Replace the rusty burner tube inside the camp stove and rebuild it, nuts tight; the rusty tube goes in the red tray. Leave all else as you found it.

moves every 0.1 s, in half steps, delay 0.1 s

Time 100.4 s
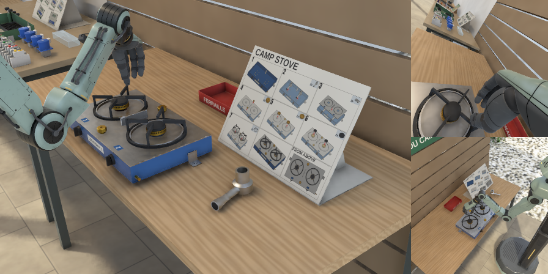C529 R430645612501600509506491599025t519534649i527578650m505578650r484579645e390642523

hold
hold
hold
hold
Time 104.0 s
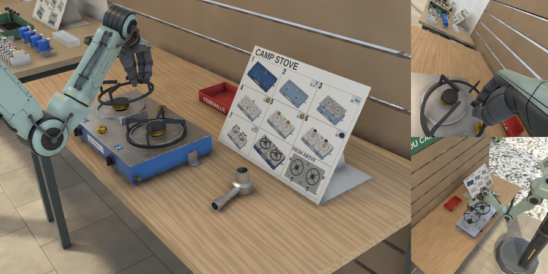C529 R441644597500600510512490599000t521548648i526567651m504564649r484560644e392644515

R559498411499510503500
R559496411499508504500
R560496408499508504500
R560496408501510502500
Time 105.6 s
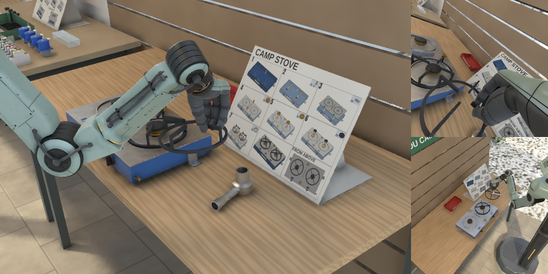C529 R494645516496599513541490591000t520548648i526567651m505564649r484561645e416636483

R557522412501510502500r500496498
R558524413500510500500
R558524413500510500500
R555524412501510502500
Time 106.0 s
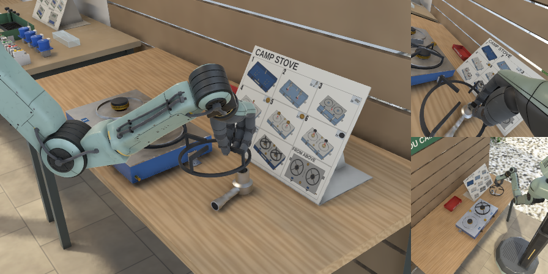C529 R507651496496599514547489588000t520548648i526567651m505564649r484560645e423630474

R558524413500510500500
R556526416500510500500
R550532422500508500500
R544540431500508500500
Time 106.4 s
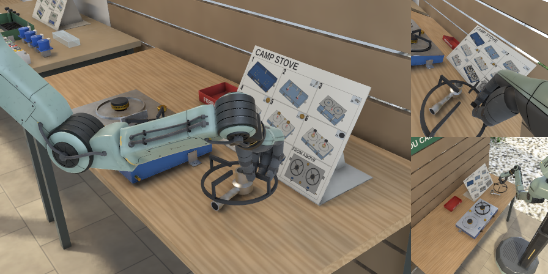C529 R520658477495599516553489584000t520548648i526567651m505564649r484560645e431621465

R532546451
R520546470
R510546486497502499500
R505544496
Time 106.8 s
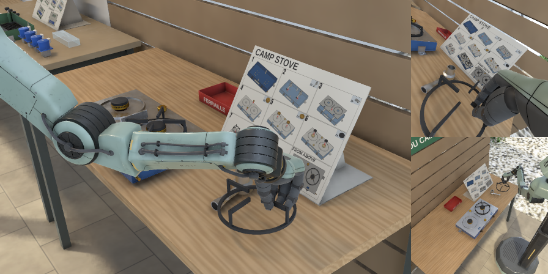C529 R526668467496599516556489582000t520548648i526567651m505564649r484560645e436614460

R502542499500502500500
R500536500t500536482i500473488m501491496r501497499
R500522500t499516494i500488496m500496498r500499500
R501508502499500498500t501500500i501500500m499500500r500501500
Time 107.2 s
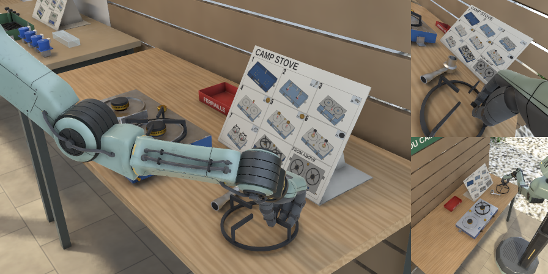C529 R526678466496599516557490582000t520548648i525568651m505564649r484560645e436613460

Rt501500500i501501500m500501500
Rt500500499r500501500
Rt500500499i500501499m501501499r500501500
Rt500499499i500502499m500502499r500503500
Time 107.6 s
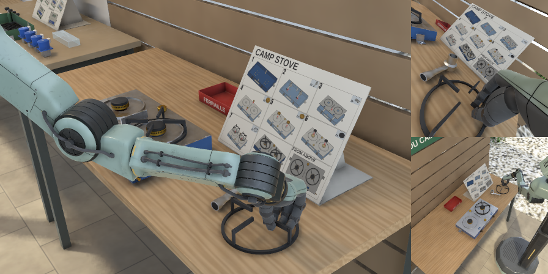C529 R527678467497599515557489582004t520545649i526569651m505565649r484561645e436614460

R498500501t500495500i500505499m500506500r500508500
Rt499491500i500507500m500509501r500513500
Rt499491500i501507500m500510501r500513500
Ri501504500
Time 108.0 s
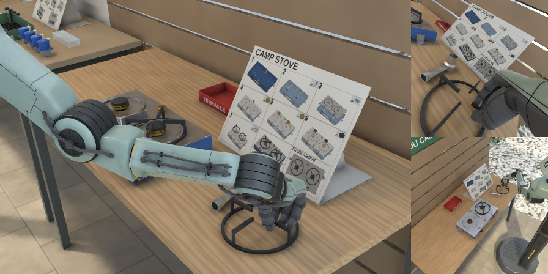C529 R526678467496599515557489582017t520538648i526576650m505573649r484572645e436614460

R500498500
R500482500
R497462503t500500501
R487452519500496500500
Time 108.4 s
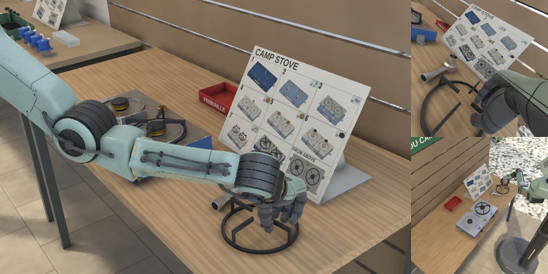C529 R527675467497599515557489582025t519534648i527578650m505578650r484578645e435615461

R475452538500494500500
R461464561500490500500
R450478584499488498500
R442486593499486498500
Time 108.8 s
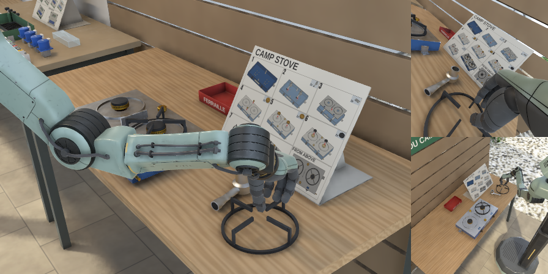C529 R520666477497599514552489585025t519534649i527578650m505578650r484578645e428625468

R440486593499486498500
R442486593500486500500
R442488591500484500500
R442488591500484500500
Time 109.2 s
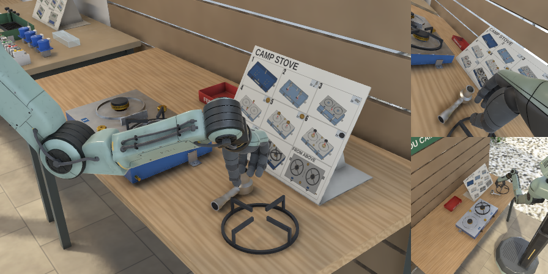C529 R507662497498599513543489590025t519534649i527578650m505578650r484578645e418634478

R444486592500486500500
R442486593499486498500
R442486593499484498500
R442486591500484500500
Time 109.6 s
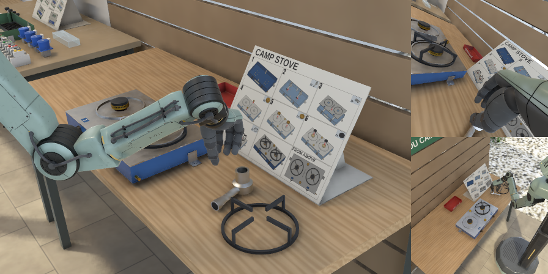C529 R494659517499599511532490594025t519534649i527578650m505578650r484578645e411639487

R444486590500486500500
R444486590501486497500
R444486590501486497500
R444484590499486498500
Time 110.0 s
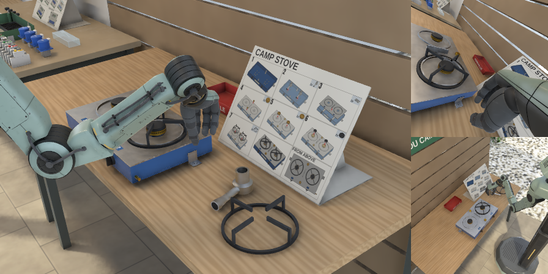C529 R482656537500599510521490597025t519534649i527578650m505578650r484578645e404642494

R443486588499486498500
R446486585499486498500
R449486580500488500500
R460490564502490499500
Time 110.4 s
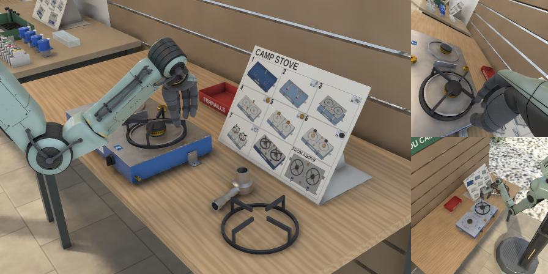C529 R470653557501600508511492599025t519534649i527578650m505578650r484578645e401643501

R474494542502492499500
R486496521i500499500
hold
hold
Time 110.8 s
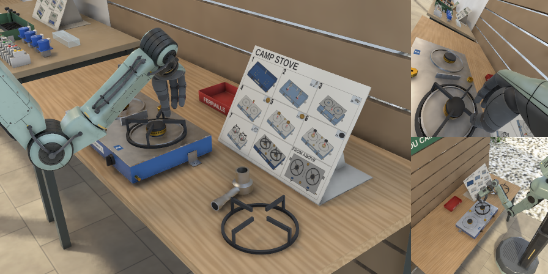C529 R464651565500600508506492599024t519534649i527578650m505578650r484578645e400643504

hold
hold
R501514502t500504500i500497500m500497500r500498500
R501528502t500506500i500495500m500495500r500496500
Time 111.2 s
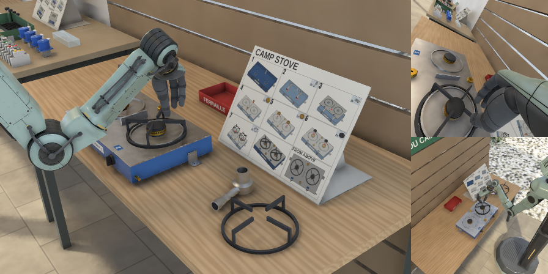C529 R464652565500600509506491599024t519535649i527577650m505578650r484578645e399644503

R500534500t500506500i500495500
R500534500t500506500i500495500m500495500r500496500
R500532500t500505500i500495500m500495500r500496500
R500528500t500505500i500494500m500495500r500496500
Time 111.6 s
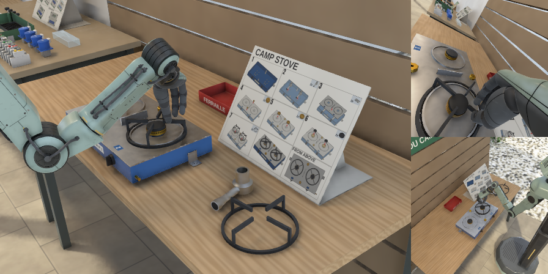C529 R464659565500600509506491599010t520542649i527571650m505571650r484573645e396645502

R500516500t500506500i500494500m500495500r500496500
Rt500506499i500500499m500495500r500496500
Rt500501499i500500499m500495500r500496500
Rt501510496i499491497m501498498r500494500
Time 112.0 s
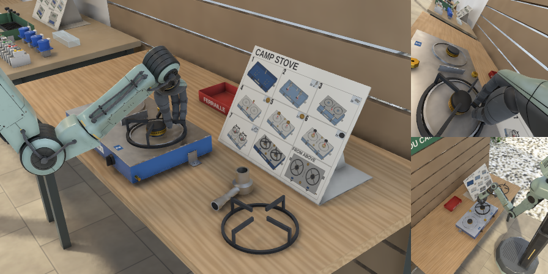C529 R464662565500600509506491599003t520546649i527569650m505566650r484568645e395645502

Rt503527489i499481494m501493496r500493500
Rt505542479i499474489m501489493
R500496500t506545476i499472487m501488494r501493497
R500480500r501492496
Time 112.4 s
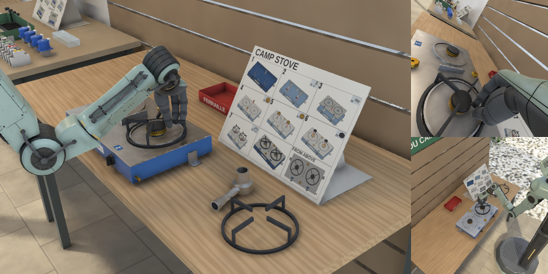C529 R464662565500600509506491599000t520548649i525567650m505565649r483563646e395645502

R500460500m501488494
R500440500i500471486r501495498
R503426501
R502438499
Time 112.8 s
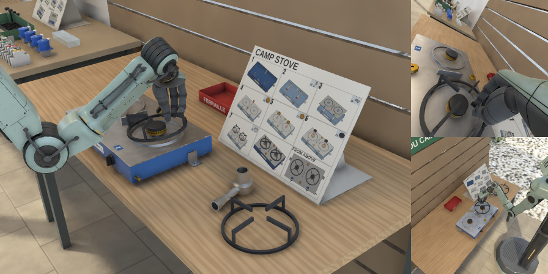C529 R464653565501600509506491599000t521548649i527568651m505564649r484560644e400643504

R500456500
R500476500
R498492501
hold
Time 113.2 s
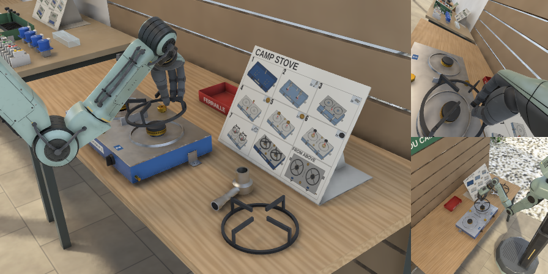C529 R464645565501600509506491599000t521548649i528568651m505564649r484560644e403642505

hold
R499498522501502502500t503544476m501490495
R499500549501506502500
R497502575501512504500
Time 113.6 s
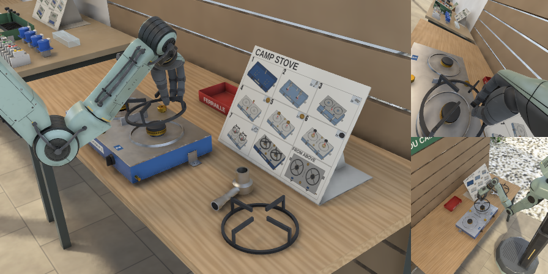C529 R464645569500600509508491599000t521548649i528568651m505564649r484560645e403641507

R495502594501516504500
R495504605503518503500
R496504609503518503500
R496502609503518503500
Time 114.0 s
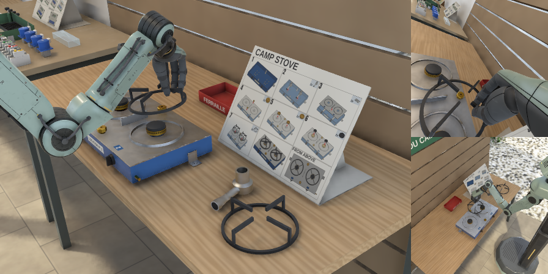C529 R464646590498600509520491598000t521548649i528568651m505564649r484560645e403639517

R496502609503518503500
R494504609505518503500
R494506609504518501500
R495510607504518501500
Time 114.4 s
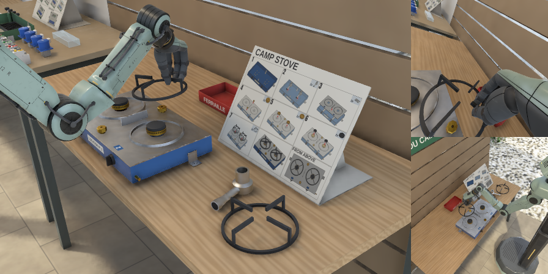C529 R463648614497599510533491594000t521548649i528568651m505564649r484560645e403634529

R495512607505518503500
R495516607505518503500
R495518607505518503500
R497522604507518502500
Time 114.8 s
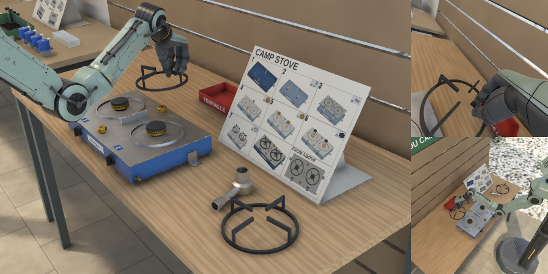C529 R462652638496599512545491589000t521548649i528568651m505564649r484560645e403626542

R497530598506516500500t502543476i498470485
R497554575504512499500
R498576551504510499500
R499576528
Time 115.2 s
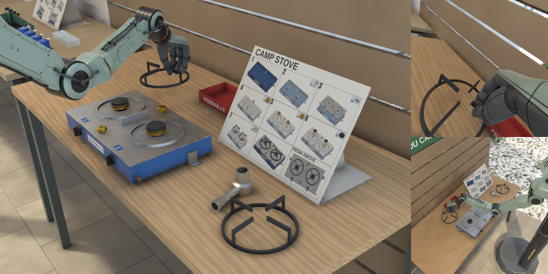C529 R461663658496599514555491583000t521548649i527568651m505564649r484560645e403619552

R499560511
R501546502504502501500
R502538499t501534484i499477490m500493496r501497499
R502520499t500512496i500492497m500497499r500499500
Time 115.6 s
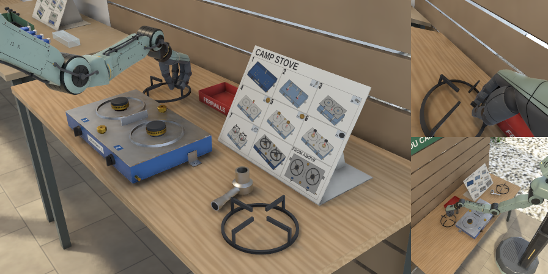C529 R461676661496599515556490582000t521548649i527568651m505564649r484560645e403618553

R501506497501500497500t500499500i499500500m501500500r500501500
R499500498i499501500m500501500
R499500498r500501500
Rt500500499i500501500m500501500r500501500
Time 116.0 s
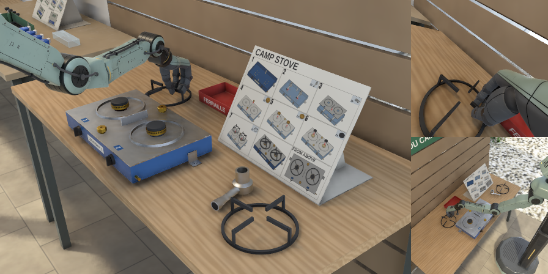C529 R461678661497599515556489582004t521545649i527570651m505566649r484561645e403618552

Rt500498499i500503499m500503499r500503500
Rt499494500i500506499m500507500r500509500
Rt498490500i500507499m500510501r500510500
Rt499491500i500506500m500509501r500511500
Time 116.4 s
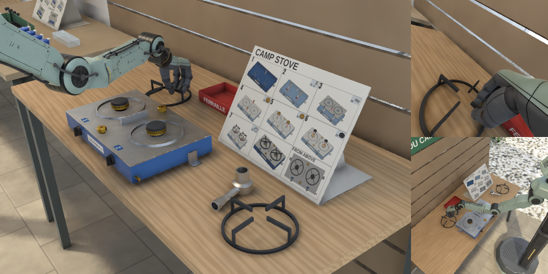C529 R461678660497599516556489582012t521541649i527574650m505571649r484568645e403618552

Rt499495500i500503500r500509501
Rt499500500i500499500m500500501r500504501
R499484498t500498500i500501500m500502500r500504500
R499462498t500495500i500505500m500505500r500506500
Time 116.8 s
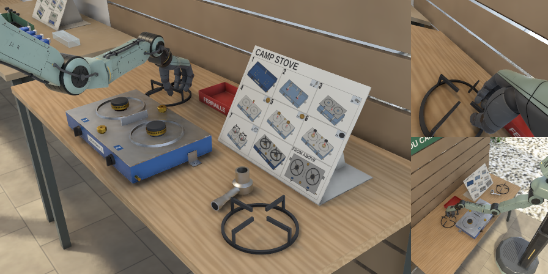C529 R461678660497599515556489582023t519535649i527577650m505577650r484577646e403619552

R499448484
R498446463498498501500t500500501i501500500m500500499r499500500
R494456439496496501500t500499500i500501500m500501500r500501500
R494468420496496499500t500495500i500505500m500505500r500505500
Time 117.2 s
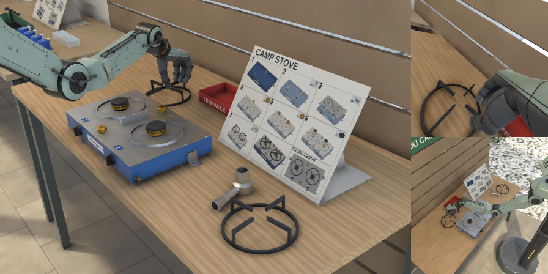C529 R460666655497599515555489582031t519531649i528581650m505581649r483582645e401625546

R492480406494494500500t500491500i500509500m500509501r500509500
R492480399494494500500t500489500i500510500m500510500r500510500
R493480395494494500500t500489500i500510500m500511500r500510500
R492484393492494501500t500489500i500511500m500511500r500510500
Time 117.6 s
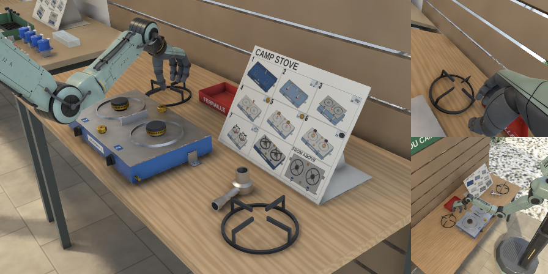C529 R459661634498599512552490585051t519521649i527591650m505591650r484592646e397635533

R491488391492494501500t500490500i500510500m500510500r500510500
R491492391492494501500m500506500r500506500
R491496391492494501500
R491498391492494501500
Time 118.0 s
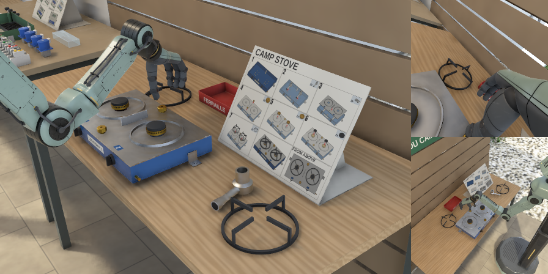C529 R457658609499600508549493587074t519510649i527602650m505603650r484603646e392642519

R491498391492494501500
R493498391492494501500
R492498393494494500500
R491498398494494500500
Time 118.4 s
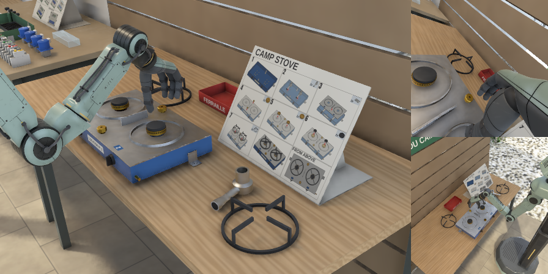C529 R455657585499600504545497589074t519510649i527603650m505603650r484603646e387647508

R493498414492494501500
R496500438494496500500
R498500463
R501500483
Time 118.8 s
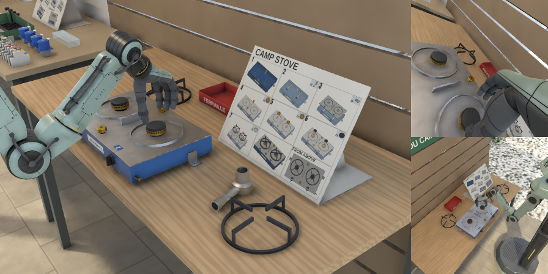C529 R453657568500600501542499591074t519510649i527603650m505603650r484603646e384649502

hold
hold
R500500500498500501500
hold
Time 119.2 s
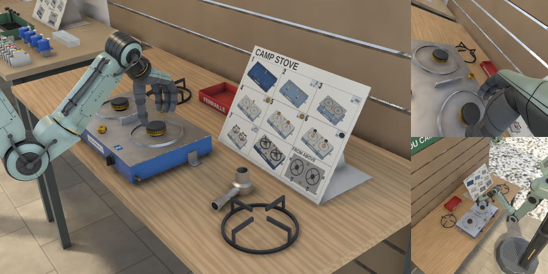C529 R453657567500600500542500591074t519510649i527603650m505603650r484603646e384649502

hold
R499516503
R499532503t500502500i500499500m500498500r500498500
R498538501t500505500i500496500m500495500r500495500
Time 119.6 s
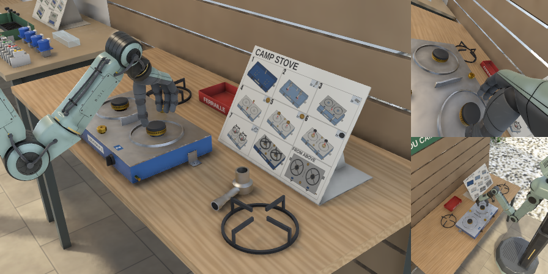C529 R453659567500600500542500591074t519510649i527603650m505603650r484603646e383649501

R500538500t500509500i500492500m500491500r500492500
R500536500t500510500i500490500m500490500r500490500
R500530500t500510500i500490500m500489500r500489500
R500516500t500510500i500490500m500489500r500489500
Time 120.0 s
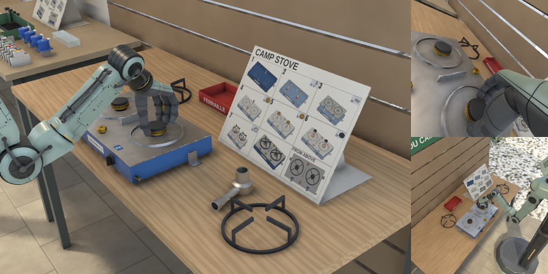C529 R453667567500600500542500591055t519519649i527593650m505592650r484593646e379650499

Rt500499500i500499500m500499500r500495500
R499504498t501508499i500496499m500498499
Rt501518496i499491498m501496498
Rt502524495i499487498m501493498
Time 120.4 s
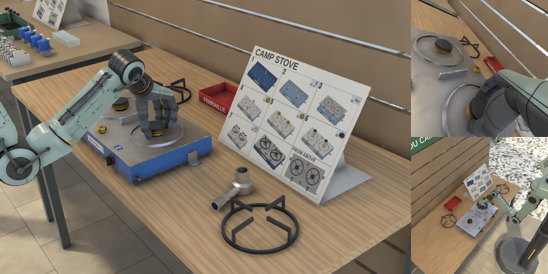C529 R453669567500600500542500591052t520520649i528591650m505591650r484586646e379650499

Ri499487498
R500498500t501524495i500484497m500490498r500498500
R503482501
R507466508500496500500
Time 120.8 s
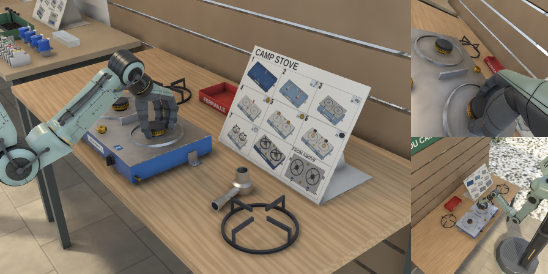C529 R453667567500600500542500591050t519522649i528590650m505591650r484584646e380650499

R526466527500488500500
R546476544500478500500
R561486558500472500500
R568496566500470500500
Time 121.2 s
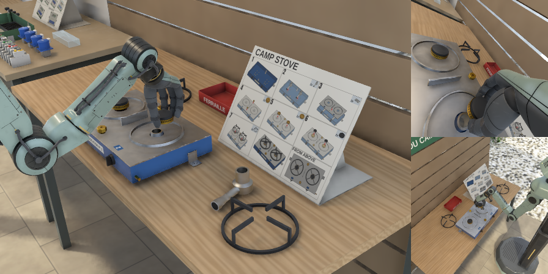C529 R462662576500600500528500596050t519522649i528590650m505591650r484584646e394645508

R566500567502468499500
R563502563502470499500
R559508556501474497500
R552514550501476497500
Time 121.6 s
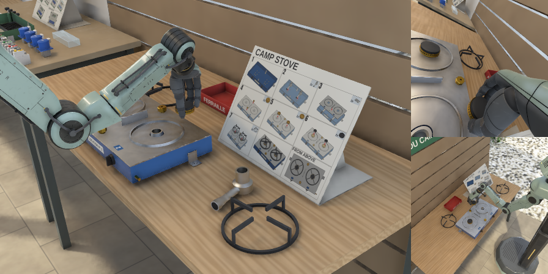C529 R477664590499600499505501600050t519522649i528590650m505591650r484584646e411634518

R546526544502478499500
R534550533502484499500
R521568520501490497500
R512564511
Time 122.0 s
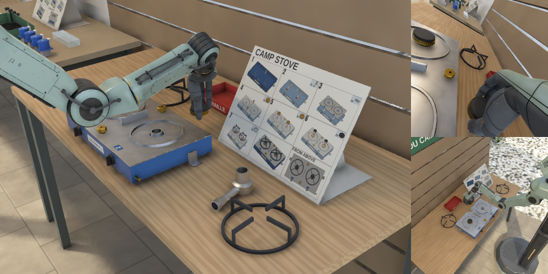C529 R484674598499600499491501600050t519522649i528590650m505591650r484584646e420626524

R505550503
R500538500
R500530500502500499500t501516497i499490498m501493498
R500516500t500504500i500498500m500498500
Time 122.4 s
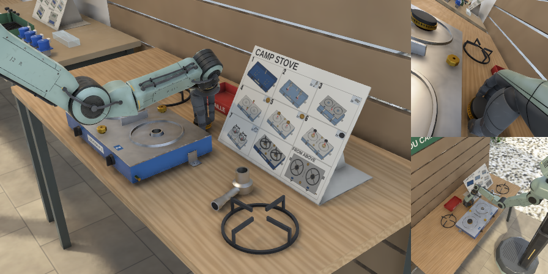C529 R485684599499600500491500600050t519522649i528590650m505591650r484584646e420626524

Rt500499500i500501500m500501500
R499500498r500501500
Ri500501500m500501500r500502500
Rt500499500i500501500m500501500r500502500
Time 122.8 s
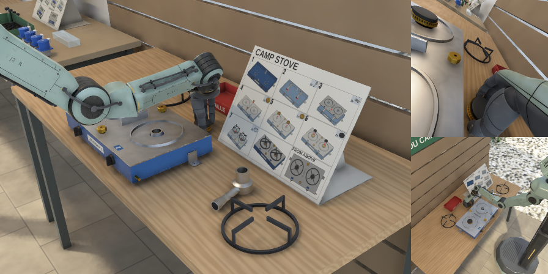C529 R485684599500600500491500600054t519519649i528593650m505593651r484585646e420626524

Rt500497500i500503500m500504500r500504500
Rt500493500i500507500m500508500r500510500
Rt500493500i499507500m500507499r500513500
Rt500496500i499504500m500503499r500511500
Rt501500500i499499500m501499500r500504500
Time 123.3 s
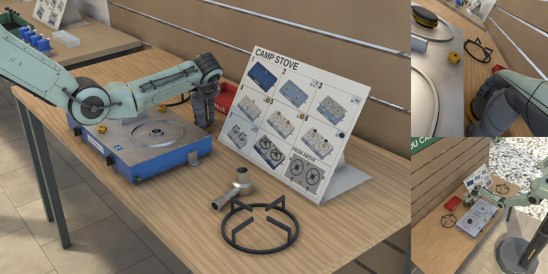C529 R485684599500600500491500600068t519513649i527600650m505600650r483599646e420626524

R500484500t500498500i500502500m501502500r500504500
R500464500t500497500i500503500m500503500r500504500
R498446501
R494436502
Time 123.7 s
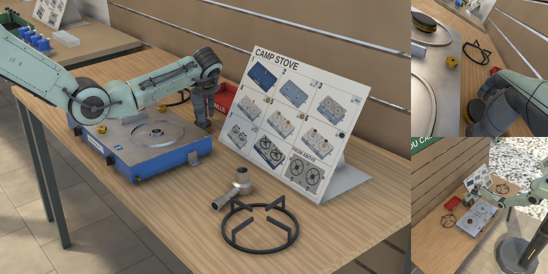C529 R485677599500600500491500600073t519510649i527602650m505602650r483603646e420626524

R478430505500502500500
R459428509500504500500
R434444516498508501500
R411464523499510503500
